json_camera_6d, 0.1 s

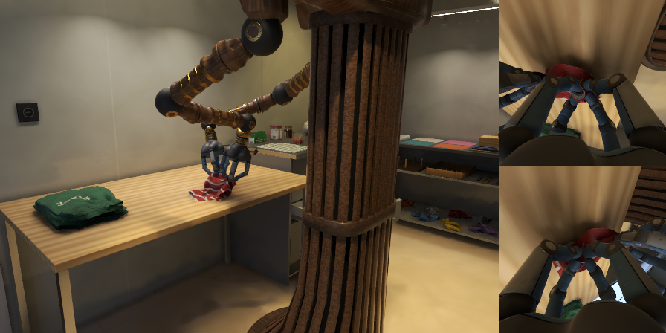R -162 40 1770, 19 94 -29, -12 -27 -96, 9, tips 0 -15 174, 14 -2 173, 0 13 172, -13 -2 172. L -91 58 1691, -28 92 26, 96 29 0, 9, tips 0 17 175, 13 2 172, 0 -13 172, -12 2 172. Base. Camera 1319, 0 -98 -22
{"right": {"position": [-0.162, 0.040, 1.770], "rotation": [0.974, -0.219, -0.059, -0.119, -0.270, -0.956], "gripper": 0.009, "thumb": [0.000, -0.015, 0.174], "index": [0.014, -0.002, 0.173], "middle": [0.000, 0.013, 0.172], "ring": [-0.013, -0.002, 0.172]}, "left": {"position": [-0.091, 0.058, 1.691], "rotation": [0.078, -0.250, 0.965, 0.957, 0.291, -0.002], "gripper": 0.009, "thumb": [0.000, 0.017, 0.175], "index": [0.013, 0.002, 0.172], "middle": [0.000, -0.013, 0.172], "ring": [-0.012, 0.002, 0.172]}, "base": [0.000, 0.000, 0.000]}

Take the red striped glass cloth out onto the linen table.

{"right": {"position": [-0.153, 0.048, 1.780], "rotation": [0.966, -0.253, -0.061, -0.127, -0.254, -0.959], "gripper": 0.000, "thumb": [0.000, 0.005, 0.160], "index": [-0.016, 0.000, 0.150], "middle": [0.000, -0.016, 0.151], "ring": [0.017, 0.000, 0.150]}, "left": {"position": [-0.084, 0.066, 1.701], "rotation": [0.077, -0.258, 0.963, 0.964, 0.266, -0.006], "gripper": 0.000, "thumb": [0.000, -0.005, 0.159], "index": [-0.017, 0.000, 0.150], "middle": [0.000, 0.016, 0.150], "ring": [0.016, 0.000, 0.150]}, "base": [0.000, 0.000, 0.000]}
